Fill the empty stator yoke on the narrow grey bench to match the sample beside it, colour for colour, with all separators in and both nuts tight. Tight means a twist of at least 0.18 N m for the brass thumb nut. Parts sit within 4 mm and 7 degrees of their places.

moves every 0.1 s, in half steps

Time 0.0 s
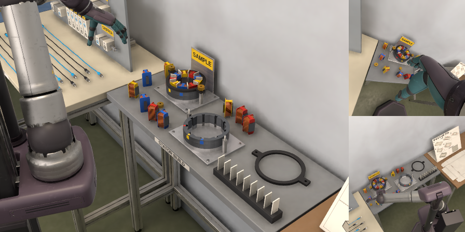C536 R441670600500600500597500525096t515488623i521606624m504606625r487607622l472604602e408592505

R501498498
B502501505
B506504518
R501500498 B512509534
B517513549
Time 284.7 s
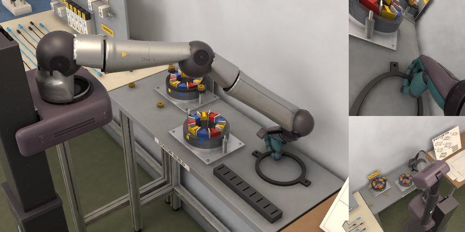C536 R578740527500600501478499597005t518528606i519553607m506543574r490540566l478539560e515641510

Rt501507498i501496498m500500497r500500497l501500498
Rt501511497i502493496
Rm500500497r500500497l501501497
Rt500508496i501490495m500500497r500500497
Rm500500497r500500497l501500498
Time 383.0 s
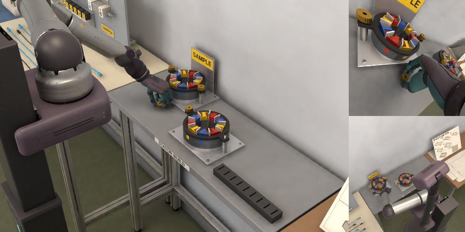C536 R485734596500600500600500492018t515528624i524562626m506560625r490540564l479540557e394626573

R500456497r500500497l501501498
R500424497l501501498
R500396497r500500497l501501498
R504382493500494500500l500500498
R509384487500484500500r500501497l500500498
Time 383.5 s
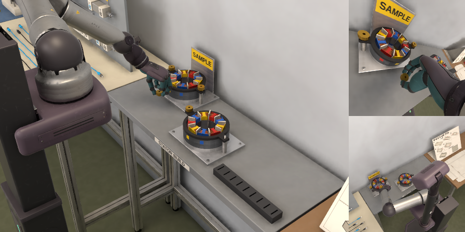C536 R486718596500600500600500493018t515527624i524561625m506560625r490540560l479541554e392612571

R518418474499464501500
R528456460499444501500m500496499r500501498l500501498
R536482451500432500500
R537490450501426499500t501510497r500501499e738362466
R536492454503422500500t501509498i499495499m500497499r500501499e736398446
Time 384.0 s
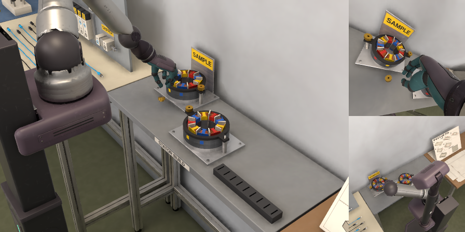C536 R492708588500600499595500531007t516535623i523557624m506556624r490542557l478542552e422581568

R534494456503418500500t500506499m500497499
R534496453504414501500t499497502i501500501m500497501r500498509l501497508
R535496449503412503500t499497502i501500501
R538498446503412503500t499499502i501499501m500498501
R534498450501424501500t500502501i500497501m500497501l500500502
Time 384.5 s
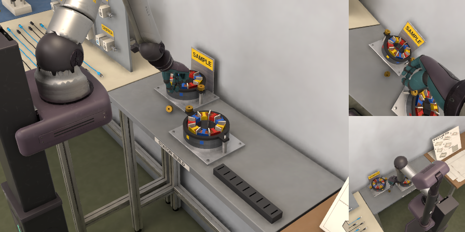C536 R500707578501600500558500581003t515536624i524555625m506553625r490540565l479538559e465570550

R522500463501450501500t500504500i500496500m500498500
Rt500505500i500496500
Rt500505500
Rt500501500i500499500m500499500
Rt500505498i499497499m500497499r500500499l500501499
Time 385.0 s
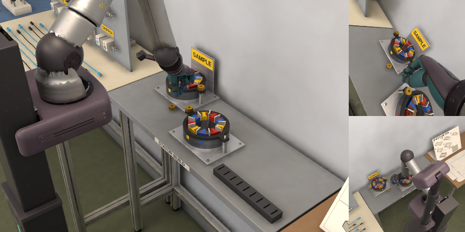C536 R502707574500600501539499592000t515541625i524551626m506551625r490540566l479539559e476570542

R499498499500502500500t500506497i499496498
R497498500500514500500t500499499i500504500m500504499
R495500506500530500500t500486500i501515501m500515500r500500501l500500501
R492502515500556500500t500479501i502521501m500518501
R490504520500578500500t500481501i500519500m500519501
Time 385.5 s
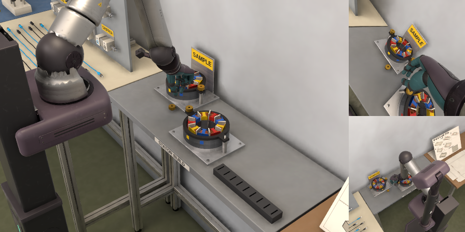C536 R502707576500600501553500585018t515530624i525563626m507563625r490540566l479539559e471570546

R487506523500594500500
R487506523499602499500
R487504523499600499500
R486504522499594499500
R484502524500590500500
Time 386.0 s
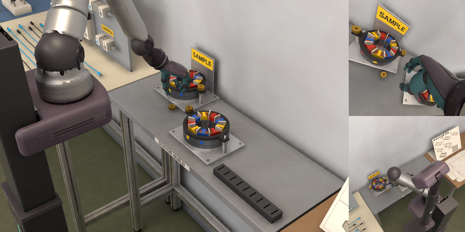C536 R500709580499600499595501530040t515519625i524574625m506574626r490540566l479539560e437578566

R485500529501588499500e248668556
R485496535503590497500
R486496533501596496500
R486500530500600497500
R487504529499604499500
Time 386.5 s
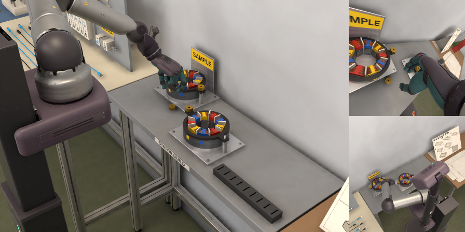C536 R497710587499600501593501462040t515519625i524574625m506574626r490540566l479539560e397613574

R490516526497598500500
R495538520497578500500
R499560513497554500500
R505574507
R504576504500512500500
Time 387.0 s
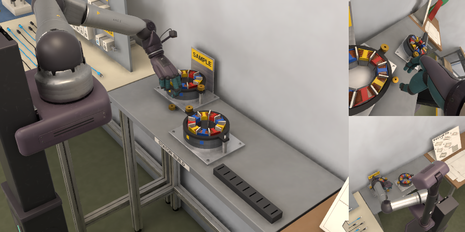C536 R496719592500600500561500421040t515519625i524574625m506574626r490540566l479539560e404629577

R504570501e521550503
R503554500e517544502
R503530500
R501512499
hold
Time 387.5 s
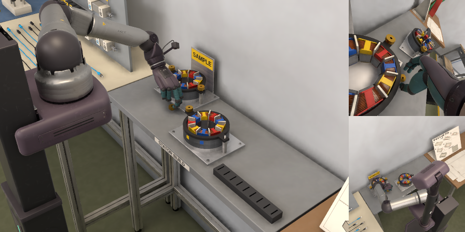C536 R496729592500600500559500420040t515519625i524574625m506574626r490540566l479539560e407637578

hold
hold
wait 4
R500508497
R498518496
R498526496
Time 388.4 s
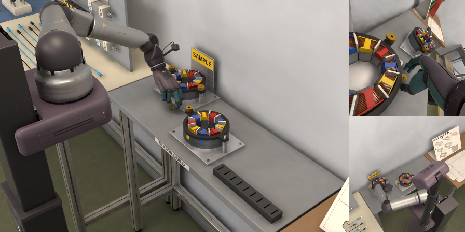C536 R496731592500600500559500420040t515519625i524574625m506574626r490540566l479539560e408638578

R498524496
R498516496
hold
hold
hold
Rt500507500i500495500m500494500
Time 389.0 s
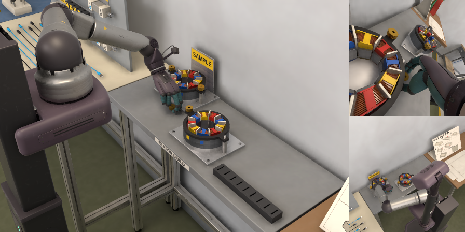C536 R496734592500600500560500420040t515519625i524574625m506574626r490540566l479539560e408640578

hold
Rt500507500i500495500m500494500
Rt500505500i500495500m500494500
Rt500505500i500495500m500494500
Rt500505500i500495500m500494500
